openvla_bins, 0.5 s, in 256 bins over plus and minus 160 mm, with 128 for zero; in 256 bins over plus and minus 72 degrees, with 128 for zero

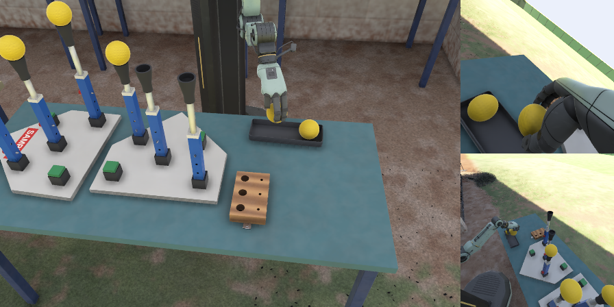R 163 -150 1347, 7 74 67, 10 66 -74, 67, tips 20 10 149, 31 96 150, 8 96 150, -13 51 68. Base. Camera 991, -3 -71 -71

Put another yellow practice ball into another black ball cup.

53 108 57 119 144 132 117 128 128 128 128 128 128 128 128 128 128 128 128 128 128 128
